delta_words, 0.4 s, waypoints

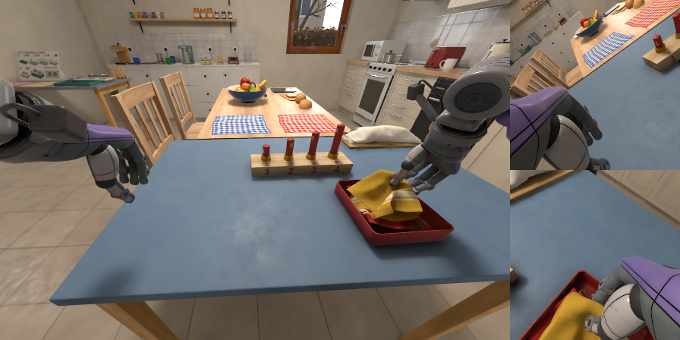R 333 260 321, -41 91 8, 89 38 24, 0, tips 16 42 122, 22 56 125, 4 56 125, -13 52 122. L -205 192 228, -1 100 9, 6 9 -99, 25, tips 15 -27 124, 21 -67 125, 4 -67 125, -12 -67 122. Base. Camera 335, 0 57 82, 100 0 0

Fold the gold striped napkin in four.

R right 3 down 8 away 2 tipnear 3 cw 2 tipright 2t500508497i499493497m500497499r500500500 L right 0 tipaway 0 open 1t500500501i500499500m500500500r500500500 B501500500
